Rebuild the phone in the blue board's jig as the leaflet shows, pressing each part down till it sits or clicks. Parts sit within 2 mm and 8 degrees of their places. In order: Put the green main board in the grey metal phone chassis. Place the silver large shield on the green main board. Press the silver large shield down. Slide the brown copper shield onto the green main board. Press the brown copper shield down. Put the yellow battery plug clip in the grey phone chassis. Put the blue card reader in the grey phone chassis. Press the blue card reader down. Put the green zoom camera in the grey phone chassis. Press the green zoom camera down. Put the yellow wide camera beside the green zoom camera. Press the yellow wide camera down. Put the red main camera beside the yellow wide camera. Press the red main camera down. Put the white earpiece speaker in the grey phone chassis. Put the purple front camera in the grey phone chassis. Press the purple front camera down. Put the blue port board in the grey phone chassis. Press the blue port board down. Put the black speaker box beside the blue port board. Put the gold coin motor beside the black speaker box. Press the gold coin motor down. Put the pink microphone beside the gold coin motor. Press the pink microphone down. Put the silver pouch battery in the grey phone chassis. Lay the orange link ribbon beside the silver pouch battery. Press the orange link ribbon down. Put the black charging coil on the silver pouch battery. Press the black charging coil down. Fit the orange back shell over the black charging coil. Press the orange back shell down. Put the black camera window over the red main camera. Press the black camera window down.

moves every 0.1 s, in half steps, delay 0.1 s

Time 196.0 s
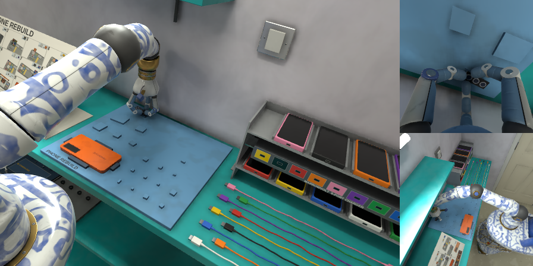C535 R472638463500600500417501555014t500491632i516509632m484509632e468550385

R453490426500496500500e517426450
R444490413
R440492408499496503500
R439494406498496501500
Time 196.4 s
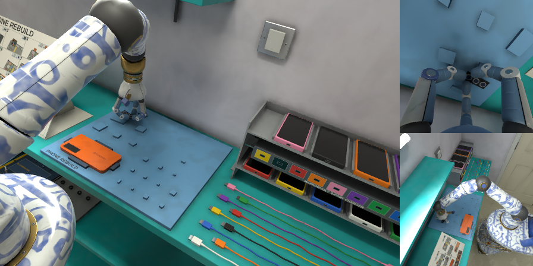C535 R461636446501600501415500553014t500491632i516509632m484509632e469534375

R440494408498496501500
R439496409498496501500
R439496409498496501500
R438498407498496501500
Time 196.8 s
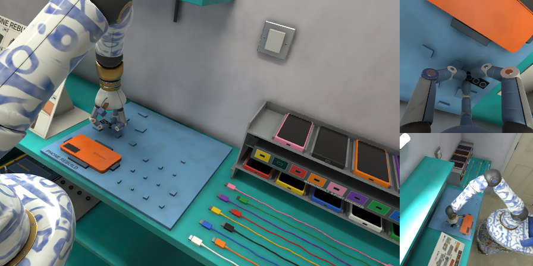C535 R449636427501600501414500551014t500491632i516509632m484509632e464521366

R439498406498496501500e474458462
R441500409
R444502417498496501500
R457506440
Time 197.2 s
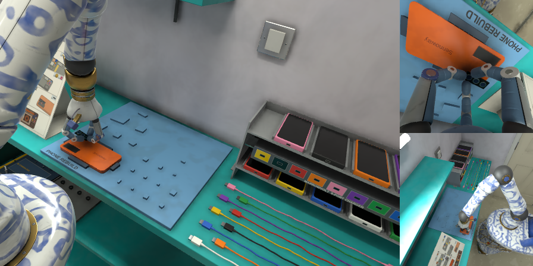C535 R436636408501600501413500549014t500491632i516509632m484509632e457512358

R474506462
R488504482
hold
hold
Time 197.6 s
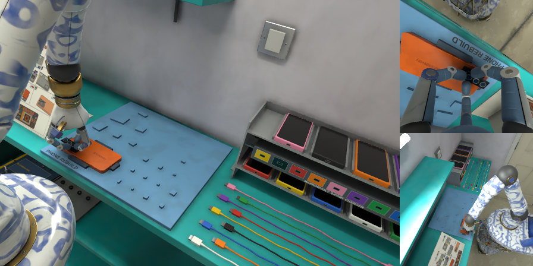C535 R433636403500600501412500548014t500491632i516509632m484509632e455510357

R501500502
hold
R506500498496500491500
R511500495493500483500
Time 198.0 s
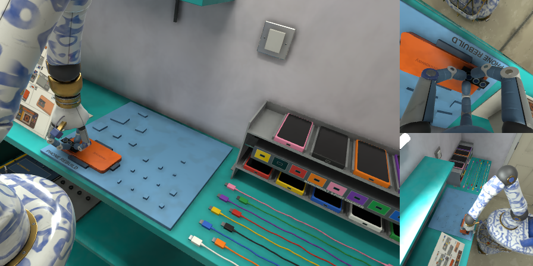C535 R433637403502600499412502548014t500491632i516509632m484509632e454510358

R507506496494500487500
R503514498
R502514499499500498500
R500510500
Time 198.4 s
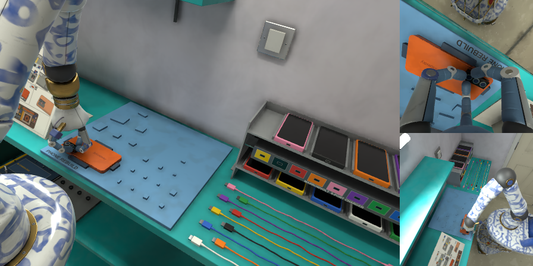C535 R434639402508600496413509548013t500491632i516509632m484509632e452511361

hold
Ri498500499
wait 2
Ri499500500m501500500
Rt500499500i500499500m501500500
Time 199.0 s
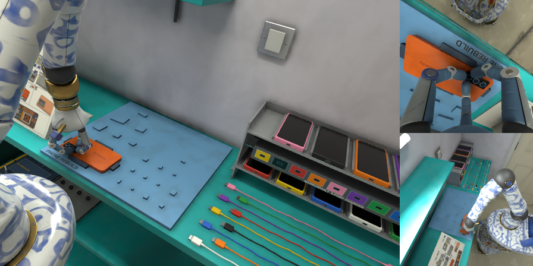C535 R434639402509600497413509548013t500491632i516509632m484509632e452512361

Ri501500500m499500500
Rt500498500i502501500m498501500
Rt500497500i503502500m497502500
Rt500497500i503502500m496502500
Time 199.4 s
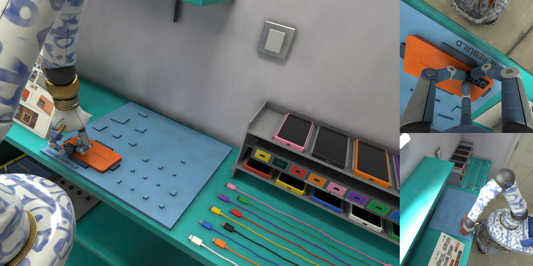C535 R434639402509600496413509548015t500490632i517509631m484509632e452512361

Rt500488501i508505501m492505501
Ri508505501m492505501
Ri505504501m495504501
Ri502501501m499501501
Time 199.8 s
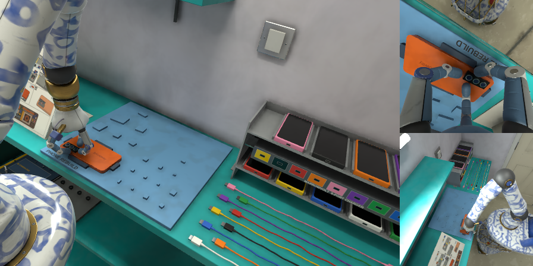C535 R434639402509600496413509548033t500479633i523513632m477513632e452512361

R500496500503500505500i499500501
R502488499506500516500t500499500i497498500
R503486498506500516500i496498500m501500500
R503492501504500509500m503499500
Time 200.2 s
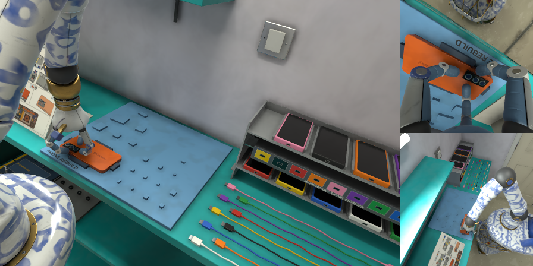C535 R434638402502600499412502548034t500477633i523513633m477513633e455511357

Ri498499500m503498500
Rm503498500
hold
Rt500504500i496498500m504498500
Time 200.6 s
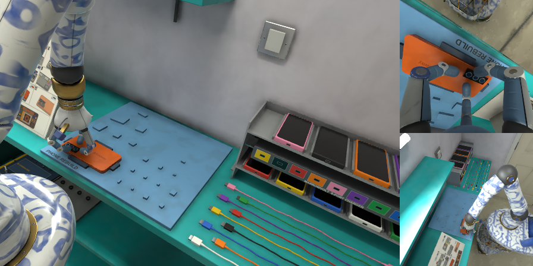C535 R434637402500600500412500548030t500477633i520512632m480512633e456510357

R498500501m504497500
R494500502t500504500i496498500m504497500
R489500505t500504500i496497500m505497500
R487500506t500504500i496497500m505498500
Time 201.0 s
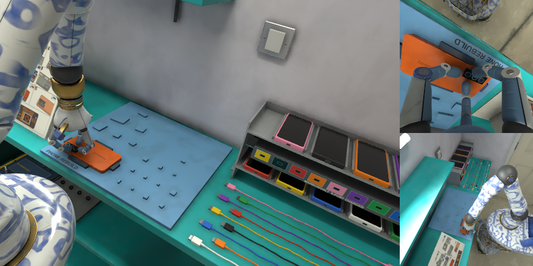C535 R433637403500600500412500548021t500481633i516509633m484509633e456511357

R487500506t500504500i496497500m505498500
R487500506t500504500i496498500m505497500
R487500506t500504500i496498500m505497500
R490500507t500505500i496498500m505497500
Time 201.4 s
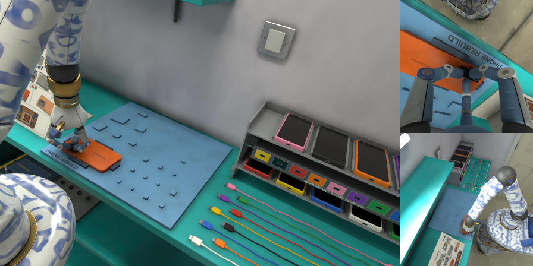C535 R431637404500600500412500548009t500487633i511506633m490506633e455511359

R493500504t500505500i496498500m505497500
R497502502t500505500i496498500m505497500
Rt500505500i496497500
R500510500t500505499i495497500m503498499
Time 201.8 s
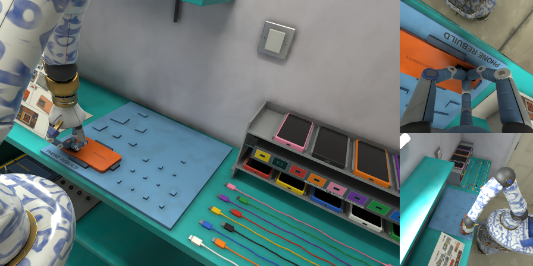C535 R430638405500600500412500548000t500492634i508504633m494504634e454512360

R500522500t500503498i497498498m504497497
R499526498t500503498i496498497m505497497
hold
Rt500504499
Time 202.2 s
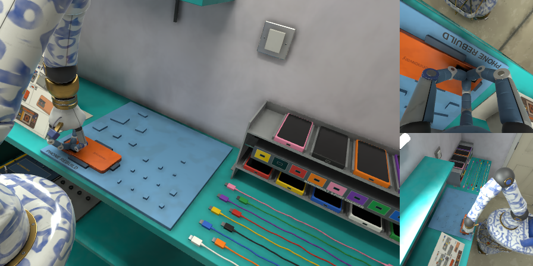C535 R430639405500600501412500548000t500492632i508504632m494504632e454512361

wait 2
R500504500t500501502i498499501m503498501
R501486497t500487510i510506509m490506509
R501474490t500470513i526515513m473515513
R501464480t500465512i530518512m468518512
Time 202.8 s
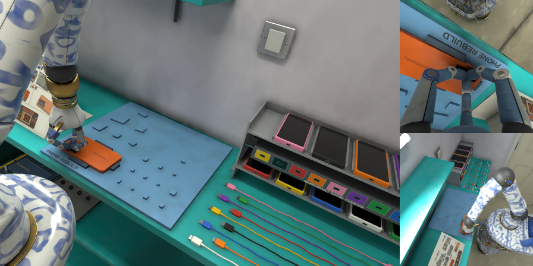C535 R430637405500600500412500548010t500486638i512506637m490506637e454511358

R504446463t500475505
R506428445
R507420435m495503500
R506426438t500499500e435452389
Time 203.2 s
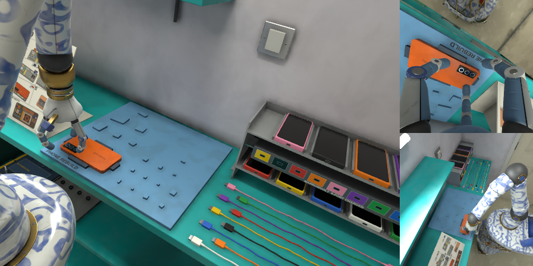C535 R430625396500600501412499548071t500456647i538522647m462522647e447501340

R505446453
R503470469
R502488484
hold
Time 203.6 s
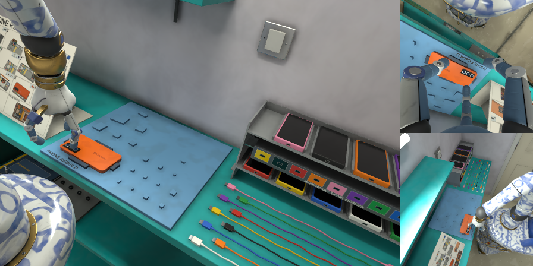C535 R431615388500600501412499548073t500455647i539522647m461523647e434496328

hold
hold
hold
hold
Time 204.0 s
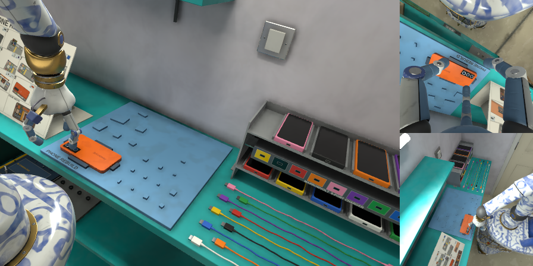C535 R431615387499600501412499548073t500455647i539522647m461523647e434496328

hold
hold
hold
hold
